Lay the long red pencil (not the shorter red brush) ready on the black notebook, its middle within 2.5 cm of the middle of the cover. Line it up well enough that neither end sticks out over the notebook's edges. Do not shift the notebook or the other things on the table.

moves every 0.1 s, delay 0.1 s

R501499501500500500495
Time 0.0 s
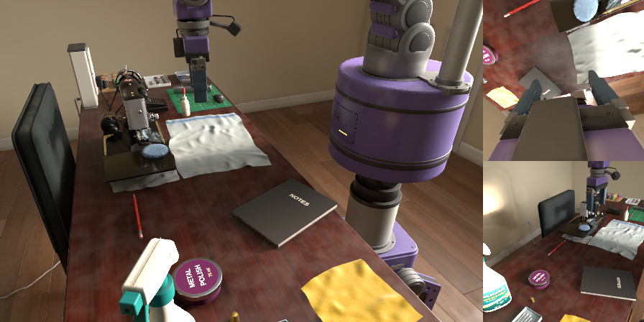C530 R473569444500600500479500598094e516467459

R499498500500499500500
R497499498500496500491
R492501494500492500500
R488504489500488500495
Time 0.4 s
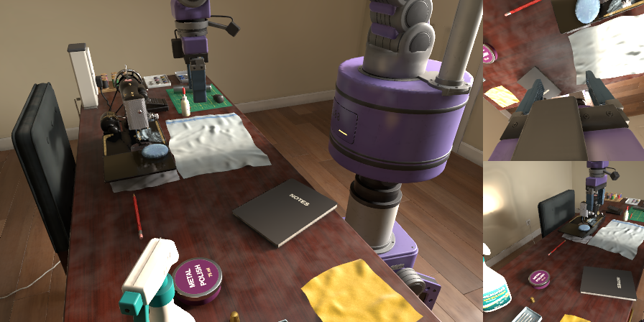C530 R471569443500600500473500596084e514468457

R485507486500485501500
R483509485500483501495
R481509484500482501500
R482511484500481501495
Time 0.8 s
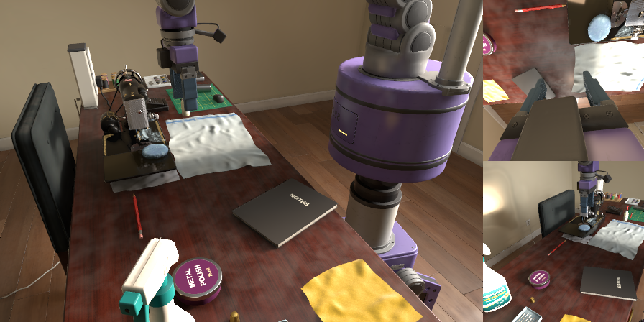C530 R463573436500600501450499587074e508475452

R484512485500481501500
R484512486500482501495
R484514486500482501500
R483515486500481501495
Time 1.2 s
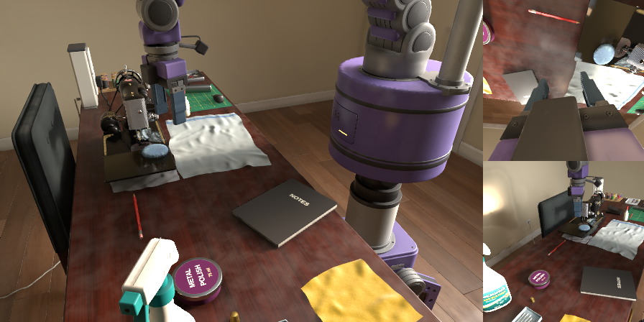C530 R456579429499600501428499569064e502483447

R485516487500481501500
R486517487500482501496
R486518487499482501500
R486518487499481502495
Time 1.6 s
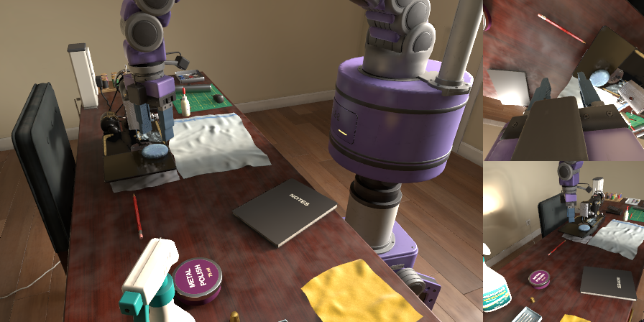C530 R449587423499600501412498547055e497494442

R487519489499481502500
R488519489500481501495
R488521490500482501500
R489522490499482502495
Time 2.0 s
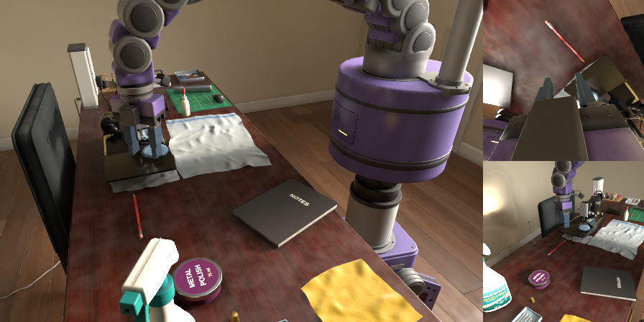C530 R443596417498600501402497520045e492505438

R490522492499481502500
R491523493499481501495
R492524493499482501500
R494524494499482501500
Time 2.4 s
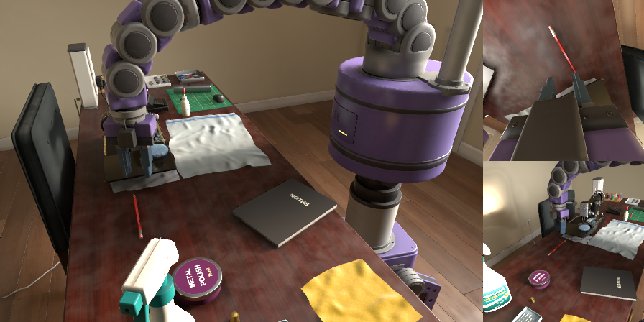C530 R439607413496600500400496492035e489518437

R496523495499482501500
R496522496499484501500
R497517498499487501500
R499511499499491501500
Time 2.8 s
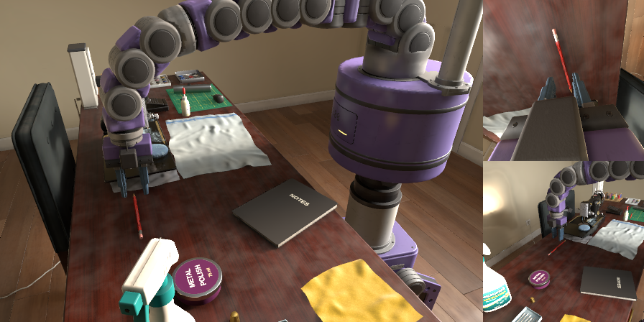C530 R436616411496600498405496468035e487529437

R500505501499496501500
hold
hold
R501499501500500500500
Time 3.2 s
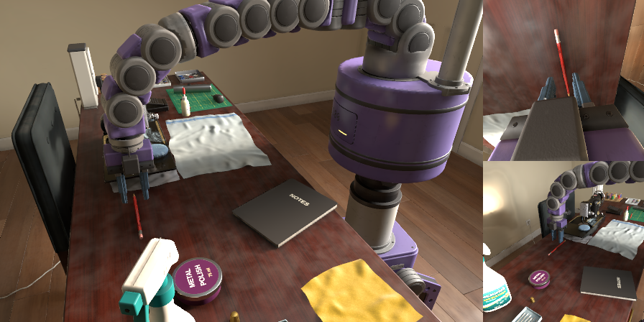C530 R436618411495600497406495465035e487530437

R501499501500500500488
R500502501
R499506500
R499515500
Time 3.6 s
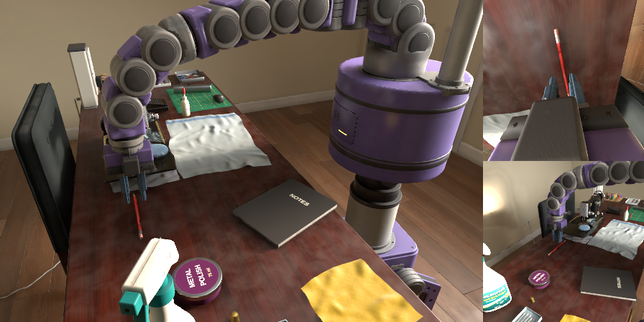C530 R436620411496600498406495465023e486532437

R499522500
R500521501
R501516501
R500506501
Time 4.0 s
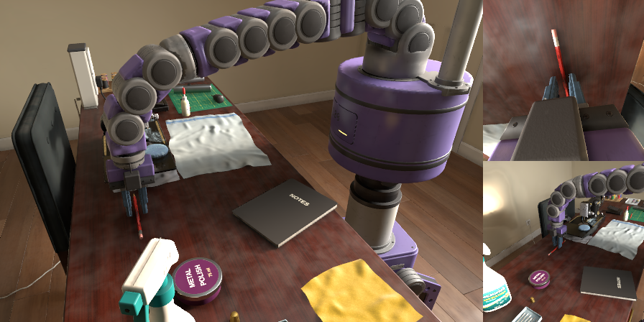C530 R436629411496600498406495465023e486541437

R500501501
hold
R501499501500500500476
hold
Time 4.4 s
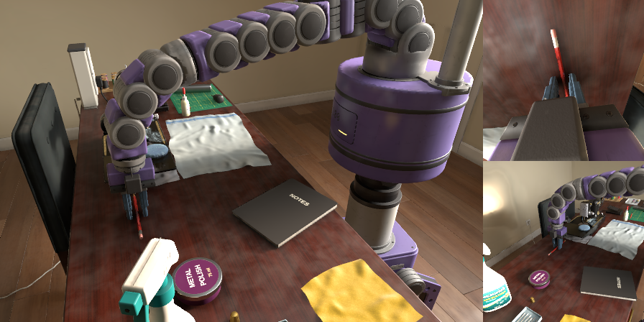C530 R435630411496600498406495465020e486542437

hold
hold
hold
hold
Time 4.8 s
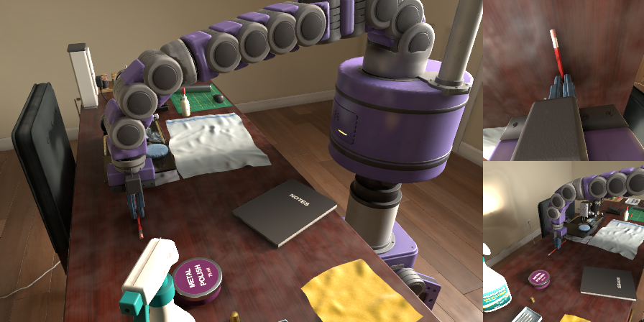C530 R435630411496600498406495465006e486542437

R501496500
R503489499
R505481496
R509474493
R511475491
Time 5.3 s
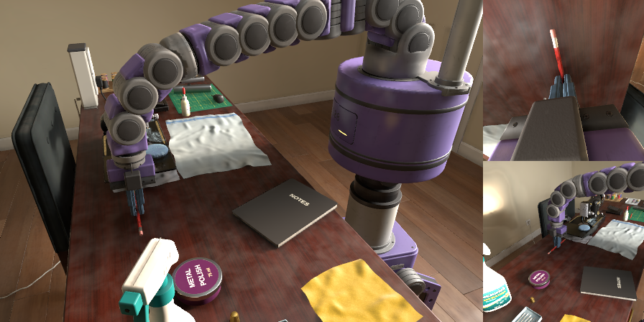C530 R437625409495600498406495465006e487534436

R506482493
hold
hold
hold
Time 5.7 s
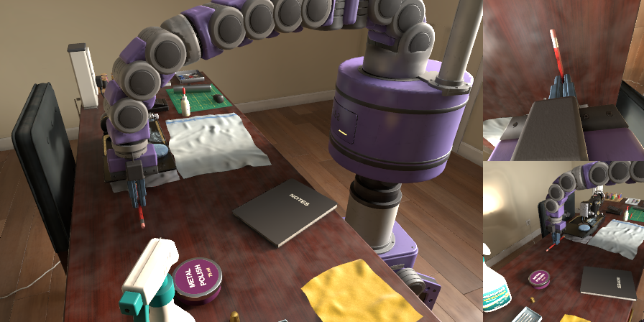C530 R439620407496600498406495465006e488530434

R501498501
hold
R501497501
hold
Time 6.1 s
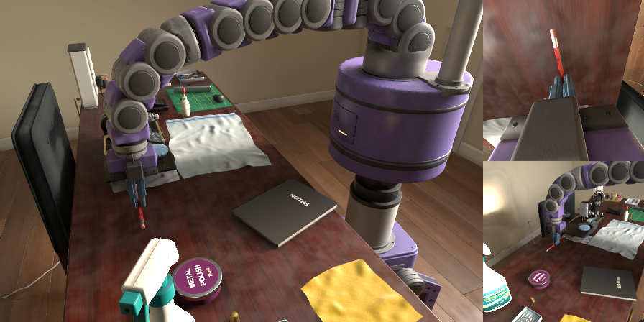C530 R439619407496600498406495465006e488530434

hold
R501498501
hold
hold
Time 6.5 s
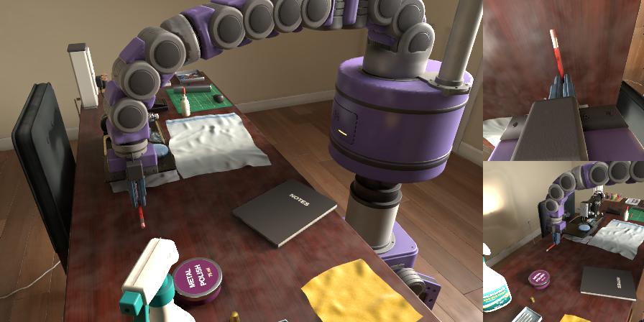C530 R439619407496600498406495465006e488530435

R504498501500501500500
R510497502500503500500
R521494502500508500500
R532491503501513500500
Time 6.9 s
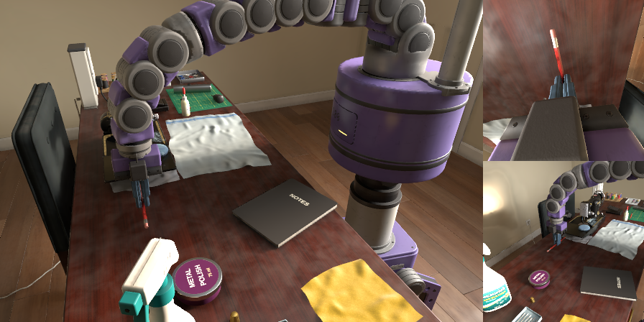C530 R444619407495600498405495471006e491524434

R540491504501516499500
R544491504501518499500
R547492504501519498500
R548494504501519498500
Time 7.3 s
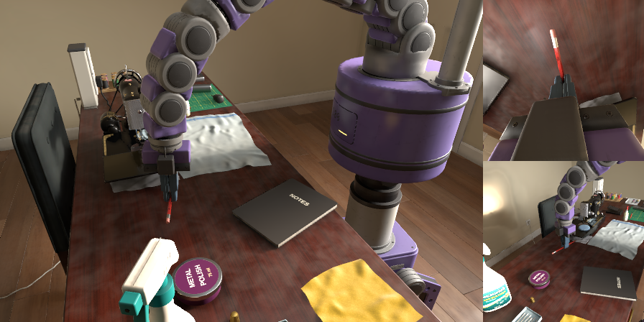C530 R463616409495600499400495497006e501510430

R547494504501519498500
R548495504500519498500
R548495504500519498500
R547496504500519499500
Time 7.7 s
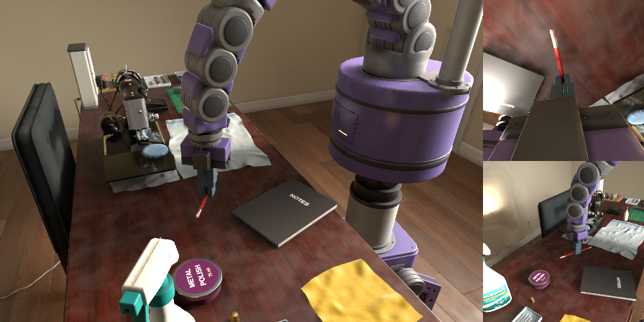C530 R483615410497600500403497525006e513501426

R547497503500519499500
R548498504501519498500
R547499504500519498500
R547500503500519499500
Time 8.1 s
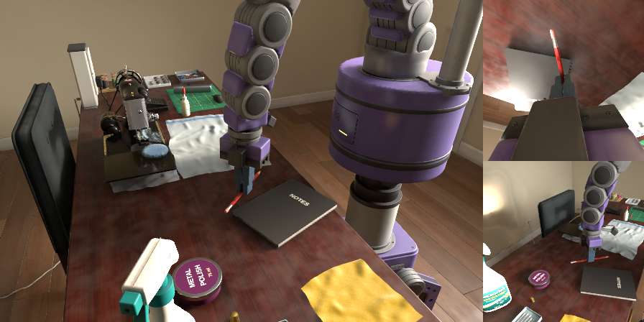C530 R504615412498600500414498551006e525497422

R547505504500519498500
R544510503500519499500
R532516502500515499500
R518520502500508499500
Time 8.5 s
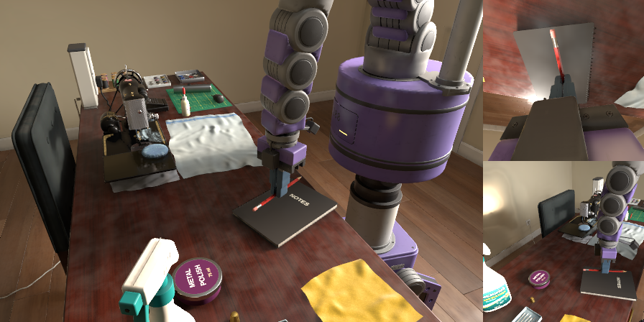C530 R522620413500600501431499572006e534499417

R506518501499504500500
R502511501
R501505501500500500500
R501502501
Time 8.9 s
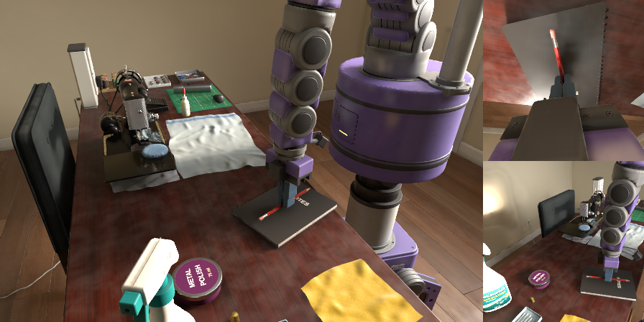C530 R523626413500600500433500575006e532504416

hold
hold
hold
R500499501
R500501501
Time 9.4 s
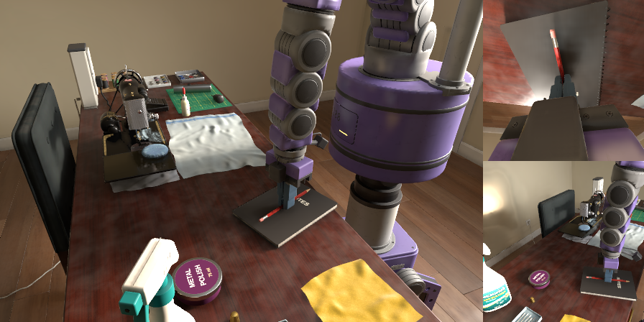C530 R523626413500600501433500574006e532505416

R501502501
R501501501
R501498501
hold
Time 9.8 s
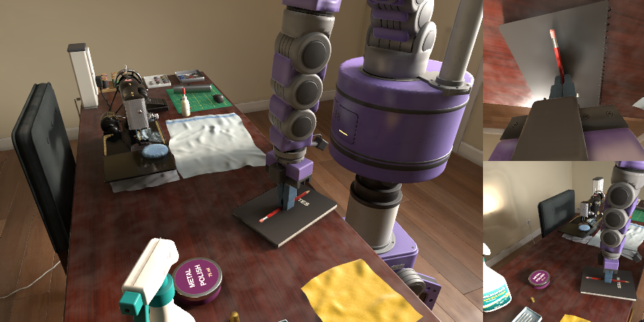C530 R523627413500600500433500574006e532505416

hold
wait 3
R501498501500500500516
hold
hold
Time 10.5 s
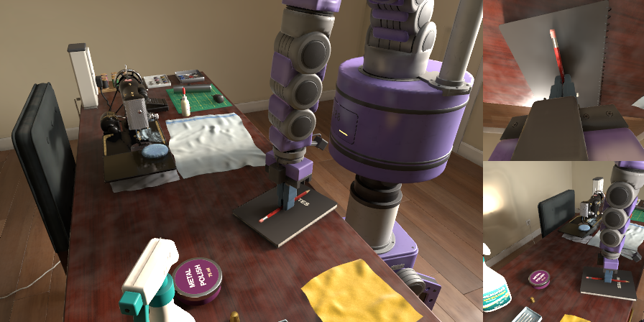C530 R523627413500600501433500574014e532505416

R500499501
R500499501499500500506
hold
R501497501500500500540
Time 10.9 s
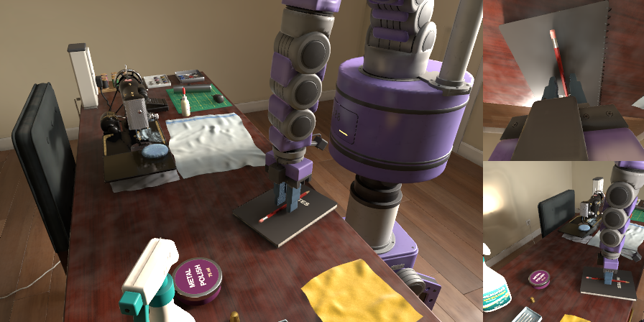C530 R523627413500600500433500574028e531505417

R501491501500500501540
R500482501500500501540
R500470501500500500540
R500461500500500499539
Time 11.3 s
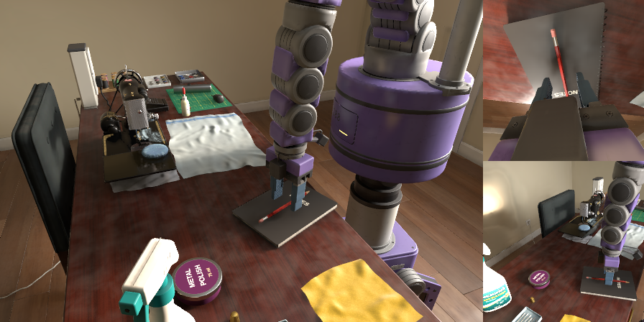C530 R523622413500600500433500574059e534498418

R499457500500500500500
R500461501
R500471500
R501483500
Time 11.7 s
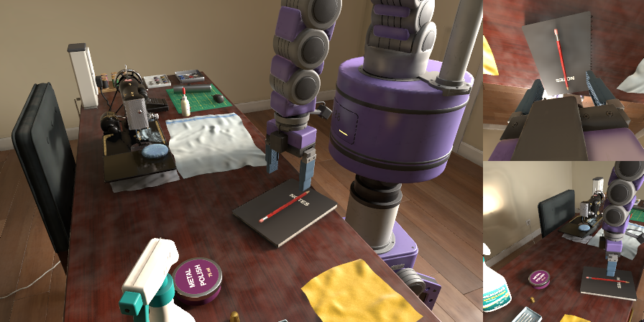C530 R523605413499600500433500575094e541485421

R500492500
hold
hold
hold
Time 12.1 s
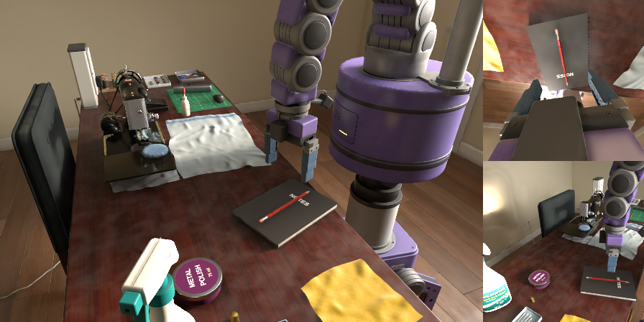C530 R523602413500600500433500574093e542483421

hold
hold
hold
hold
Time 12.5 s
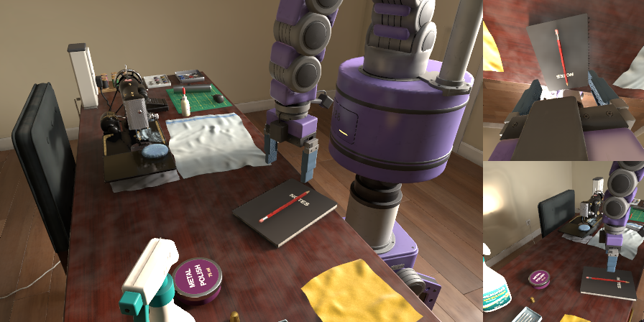C530 R523602413500600500433500574093e542483421

hold
hold
hold
hold
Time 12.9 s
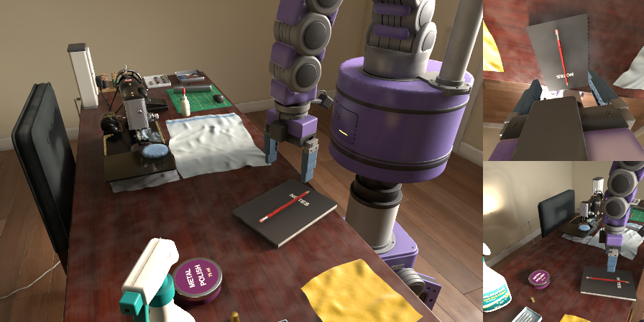C530 R523602413500600500433500574093e542483421

done
